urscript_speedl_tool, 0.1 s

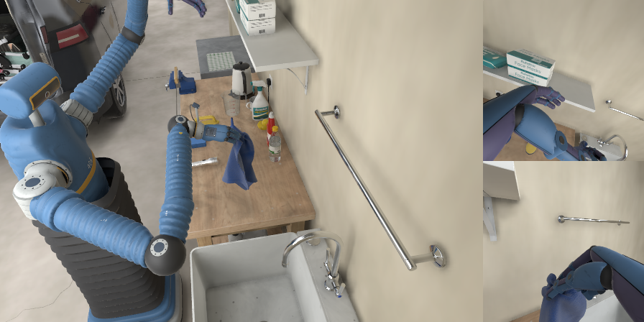R -59 785 1063, 61 64 46, 76 -32 -57, 3, tips 17 22 145, 15 43 143, 7 38 68, -9 36 57. L -222 374 1296, 43 53 -73, -79 -17 -59, 116, tips 15 27 139, 23 -111 142, 6 -111 142, -11 -111 137. Camera 1556, -4 65 76, 100 6 0

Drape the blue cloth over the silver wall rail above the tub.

speedl(in_tool([0.013, 0.105, -0.090, -0.18, 0.00, -0.06]), a=5) # right
rq_move(254) # right
set_thumb([0.000, 0.000, 0.000]) # right
set_index([0.000, 0.000, 0.000]) # right
set_middle([0.000, 0.000, 0.000]) # right
set_ring([0.000, 0.000, 0.000]) # right
speedl(in_tool([0.000, 0.000, 0.000, 0.00, 0.00, 0.00]), a=5) # left
rq_move(0) # left
set_thumb([0.000, 0.000, 0.000]) # left
set_index([0.000, 0.000, 0.000]) # left
set_middle([0.000, 0.000, 0.000]) # left
set_ring([0.000, 0.000, 0.000]) # left
